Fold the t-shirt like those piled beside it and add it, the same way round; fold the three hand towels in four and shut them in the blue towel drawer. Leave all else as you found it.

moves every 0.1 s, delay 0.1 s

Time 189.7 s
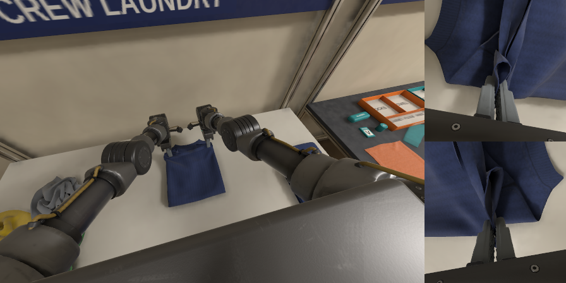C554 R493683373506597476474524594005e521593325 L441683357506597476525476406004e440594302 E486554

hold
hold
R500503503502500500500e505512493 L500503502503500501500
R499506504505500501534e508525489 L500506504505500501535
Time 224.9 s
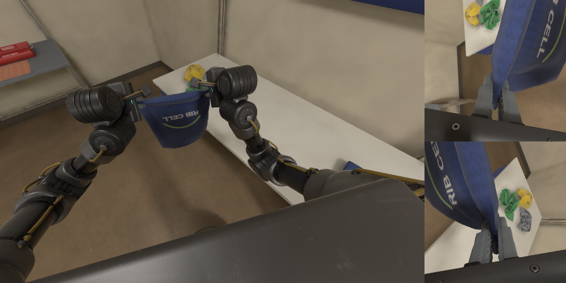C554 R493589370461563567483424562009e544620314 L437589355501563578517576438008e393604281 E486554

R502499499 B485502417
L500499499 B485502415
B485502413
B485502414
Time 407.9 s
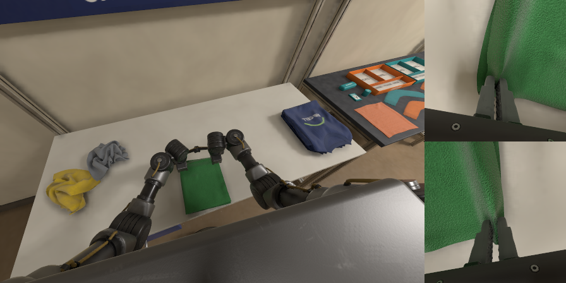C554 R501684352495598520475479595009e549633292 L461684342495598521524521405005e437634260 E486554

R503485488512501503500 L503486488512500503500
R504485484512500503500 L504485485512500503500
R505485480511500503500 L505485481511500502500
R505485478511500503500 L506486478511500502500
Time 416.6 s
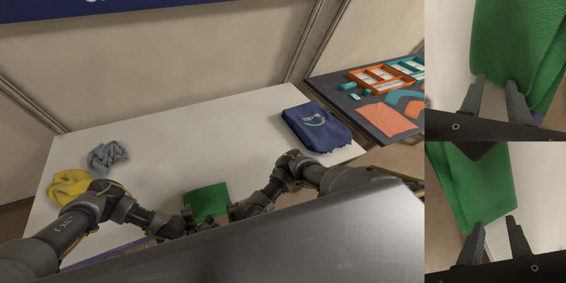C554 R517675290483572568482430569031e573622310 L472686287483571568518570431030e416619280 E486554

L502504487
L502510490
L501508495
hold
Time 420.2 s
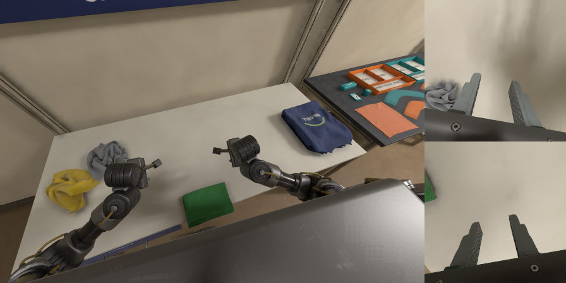C554 R520654340489591541478458588040e589630290 L428654317490591541522542412041e393631239 E486554

hold
hold
hold
hold
hold
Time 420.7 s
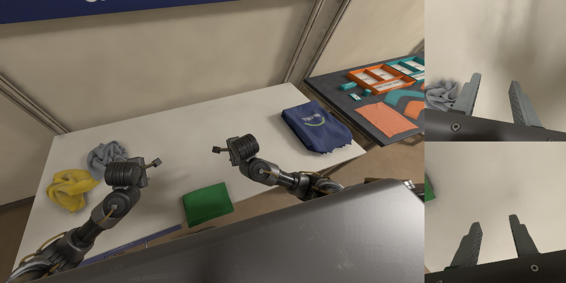C554 R520654341489591541478458588040e588630291 L428654317489590541522543412041e393630240 E486554

B500500504
B500500510
B501500517
B501500524
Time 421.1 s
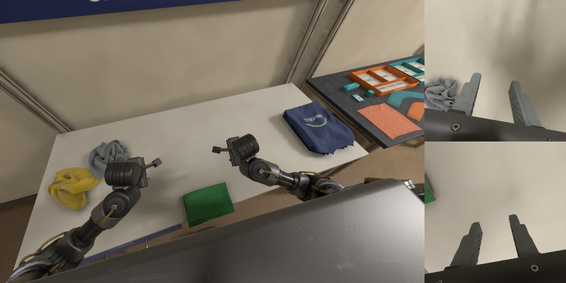C554 R520654341489591541478457588040e589630290 L428654317489590541522543412041e393630241 E486554

L499500500 B501500531
R499500500 B502500537
L499500499 B503500543
B503500548
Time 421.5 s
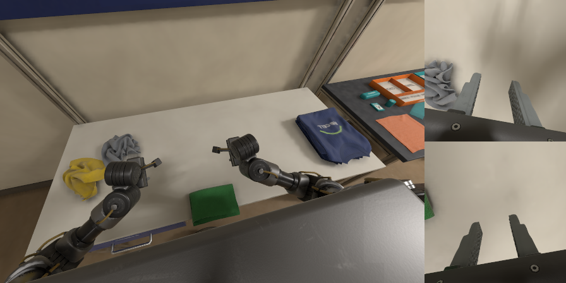C554 R520654341489591541478457588040e589630289 L428654317489590541522543412041e393630242 E486554

B503500554
R499500500 B503500559
B503500565
R499500500500499500500 L499500499 B503500569
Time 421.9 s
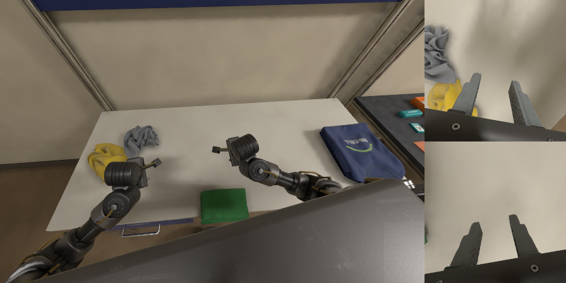C554 R520654341489591541478458588040e590630288 L428654317489590541522543412041e393630242 E486554

B504500574
B504500577
B504500580
B505500583
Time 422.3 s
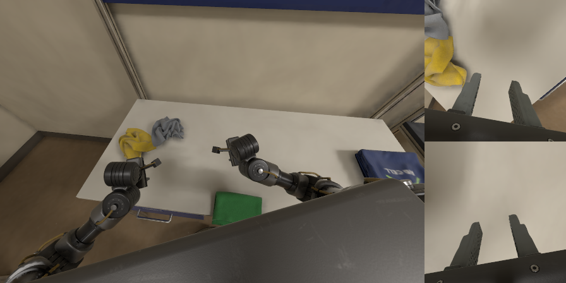C554 R520654341489591541477458588040e590631287 L427654317489590541522543412041e393631243 E486554

R499499499 B505500584
B505500586
B504500588
B505500589
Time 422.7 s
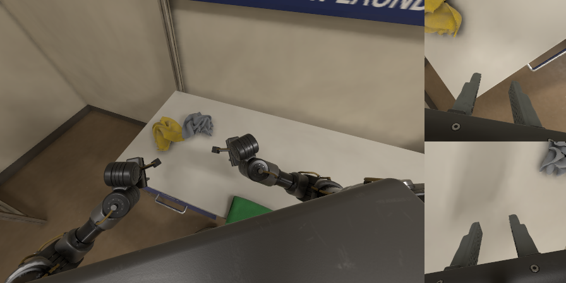C554 R519654341489591541477458588040e590631287 L427654317489590541522543412041e393631243 E486554

B505500588
B505500589
B504500587
B505500587
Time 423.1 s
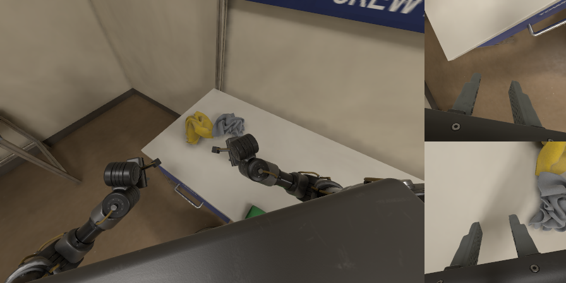C554 R519654341489591541477458588040e590631287 L427654317489590541522543412041e393631243 E486554

B505500585
B505500581
B504500578
R501500500 B504500573
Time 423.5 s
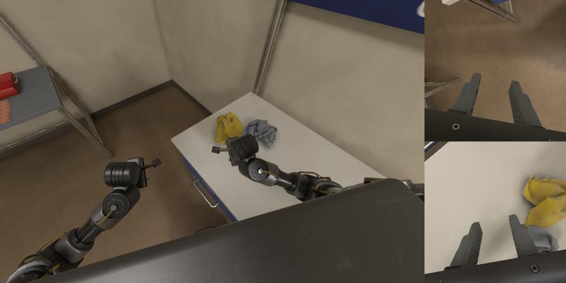C554 R519654341489591541477458588040e590631288 L428654317489590541523543412041e393631242 E486554

B504500571
B504500565
B503500561
B503500556
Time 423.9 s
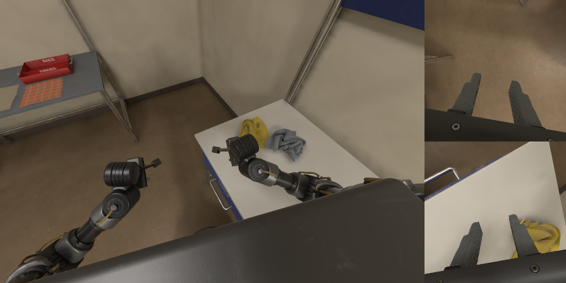C554 R520654341489591541477458588040e590631288 L428654317489590541523543412041e393631242 E486554

B503500550
B503500544
R501500500 B502500537
B502500532
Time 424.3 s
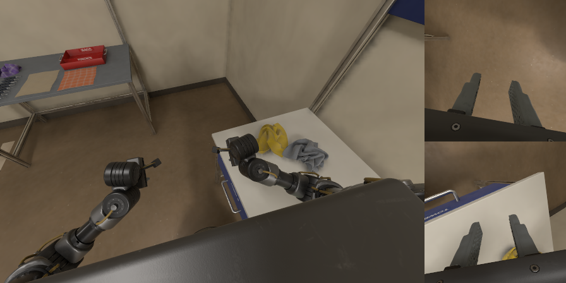C554 R520654341489591541477458588040e589631289 L428654317489590541523543412041e393631241 E486554

L501499500 B502500524
B501500518
R501500500500501500500 L501500501 B500500511
B501500505
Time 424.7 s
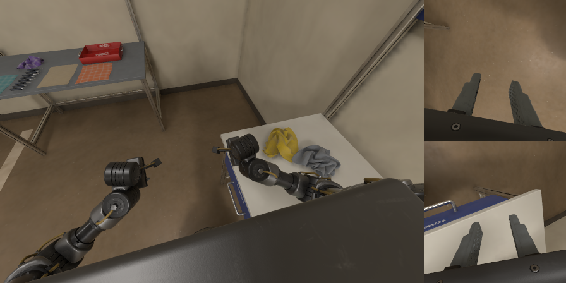C554 R520654341489591541477458588040e589631290 L428654317489590541523543412041e393630240 E486554

B506500500
R501500500 B514500500
B525500500
B536500501
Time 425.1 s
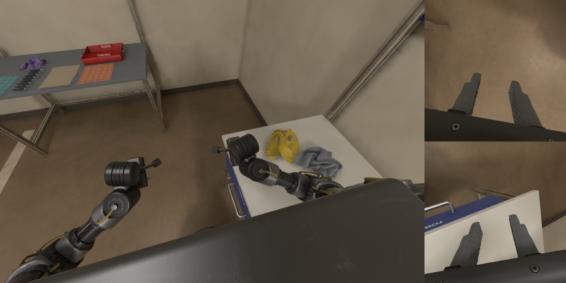C554 R520653341489590541478457588040e588631291 L428653318489590542522543413041e393631240 E486554

B545500502
B552500502
L500500501 B560500502
B565500501
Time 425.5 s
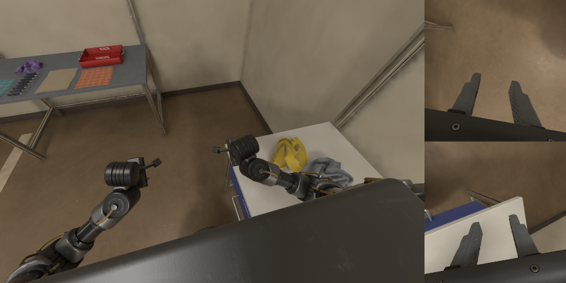C554 R520654341489590541478457588040e589631288 L428654318489590541522543412041e393631237 E486554

B568500501
B571500501
B571500501
B568500501
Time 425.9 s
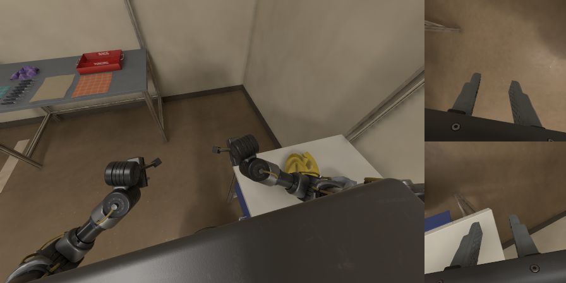C554 R520654341489591541478458588040e589630287 L428654317489590541522543412041e394631236 E486554

B565500500
B561500500
B555500500
R500499499 B547500501
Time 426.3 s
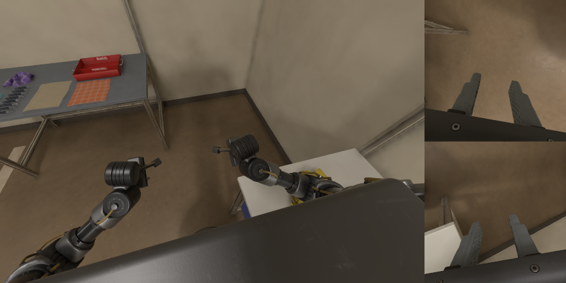C554 R520654341490591541478458588040e589630287 L428654317489591541522542412041e394630237 E486554

B538500500
B528500500
B517500500
hold
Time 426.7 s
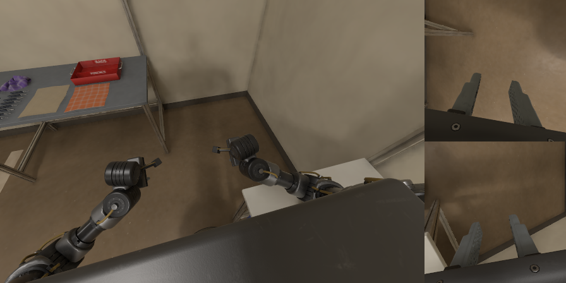C554 R520654340490591541478458588040e589630288 L428654317489591541523542412041e393630238 E486554

B501500495
B500500489
B501500482
B501500476
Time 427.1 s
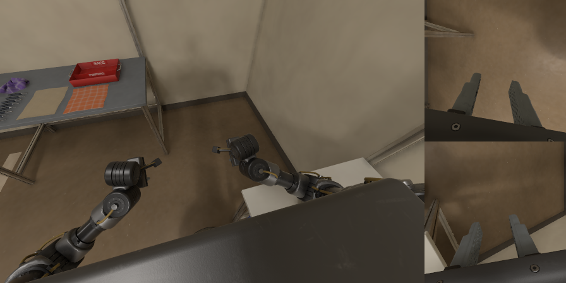C554 R520653341489591541478457588040e588631292 L428654318489590541523543412041e393631240 E486554

R501501502 B501500470
L501500500 B502500464
B502500458
L501499500 B502500452
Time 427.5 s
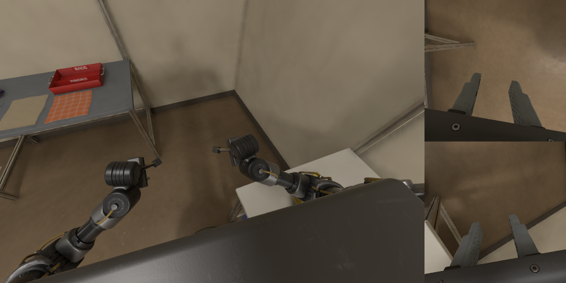C554 R520654341490591541478458588040e587630292 L428654317489590541523543412041e393631238 E486554

R501500500 B502500447
B503500442
B504500437
L501500500500501500500 B504500433
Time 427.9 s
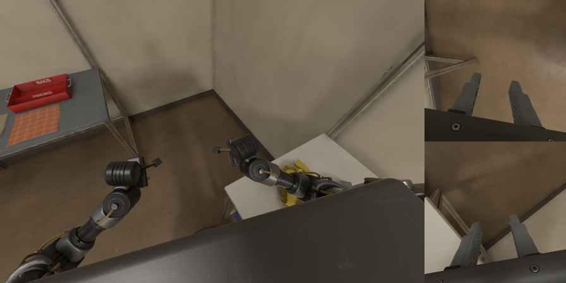C554 R520654341490591541478458588040e587630292 L428654318489590541522543412041e393630237 E486554

B503500428
B503500425
R501500499 B504500421
B505500419
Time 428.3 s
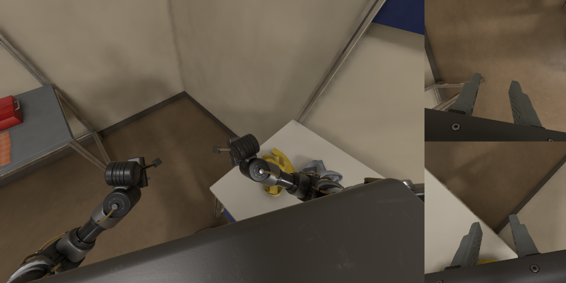C554 R520654341489591541478458588040e587630292 L428654318490590541522543412041e393631237 E486554

B504500416
B504500415
B504500413
L501499499 B505500411
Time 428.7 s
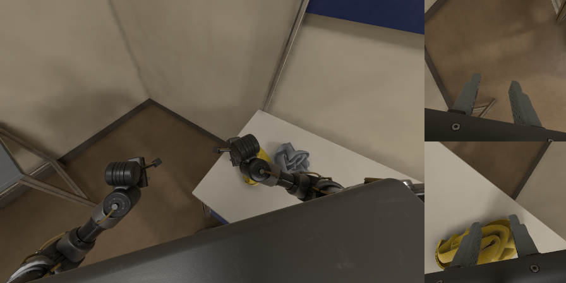C554 R521654341489591541478458588040e587630292 L428654318490591541522543412041e393631236 E486554

B505500410
B505500411
B504500413
B504500413
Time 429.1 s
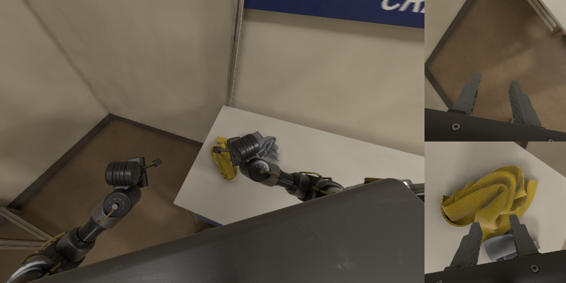C554 R520654341489591541478458588040e587630292 L428654317490591541522542412041e393631236 E486554

B504500414
B505500416
B505500419
B504500422
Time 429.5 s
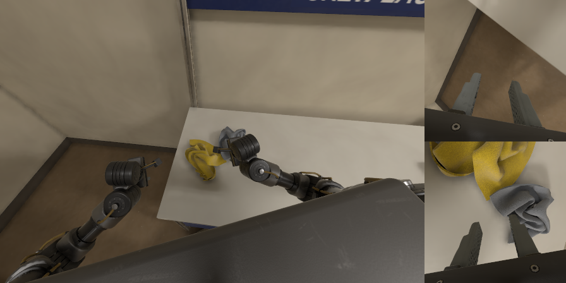C554 R520654341489591541478458588040e587631292 L428654318490590541522543412041e393631237 E486554

B504500425
B504500430
B503500434
B503500438
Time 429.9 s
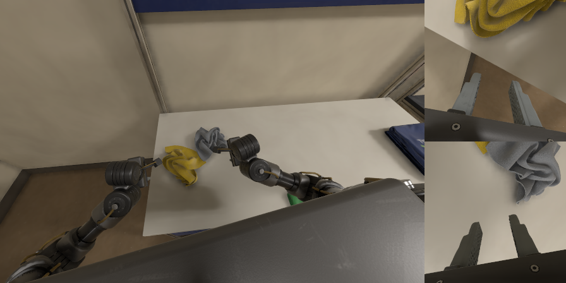C554 R520654341489591541478458588040e587631292 L428654318490590541522543412041e393631237 E486554

B503500442
L499500500 B503500447
R499500500 B503500453
L499500499 B503500459
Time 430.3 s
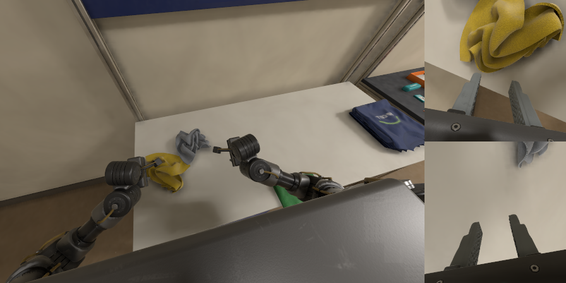C554 R520654341489591541478458588040e588631291 L428654318490590541522543412041e393631238 E486554

B502500466
B501500472
B501500478
R499499500 B501500484
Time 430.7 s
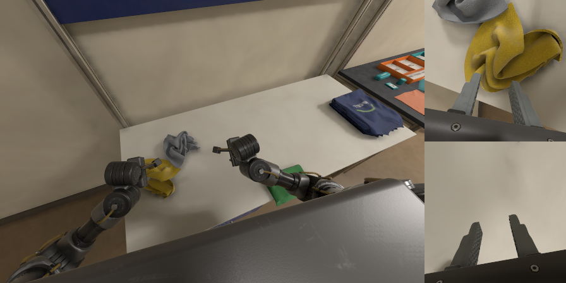C554 R520654341489591541478458588040e588630291 L428654317490590541522543412041e393631239 E486554

L499500499500499500500 B501500491
hold
hold
hold
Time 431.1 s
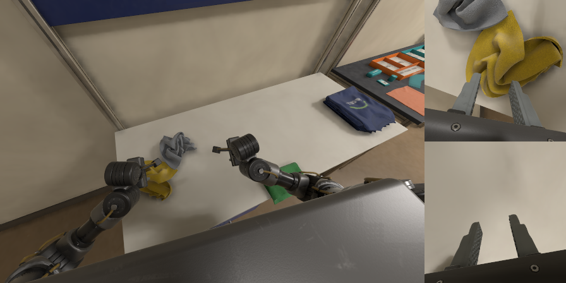C554 R520654341489591541478458588040e588630290 L428654317489591541523543412041e393631240 E486554

hold
hold
hold
hold
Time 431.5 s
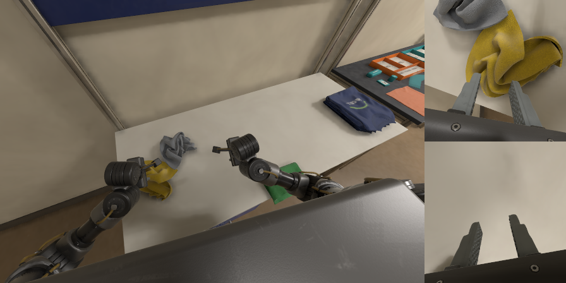C554 R520654341489591541478458588040e588630290 L428654317489590541523543412041e393631240 E486554

B500500508
B500500525
R499500500 L499500499 B500500543
B500500553
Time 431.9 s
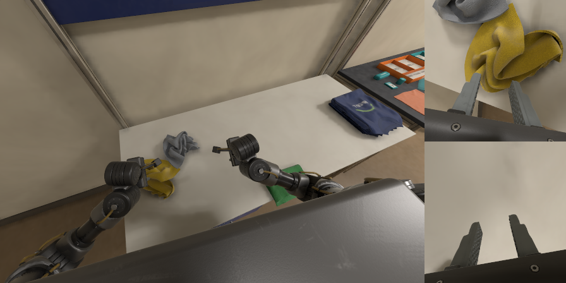C554 R520654341489591541478458588040e589630289 L427654317489590541522543412041e392631241 E486554

B500500551
B500500540
B500500521
hold
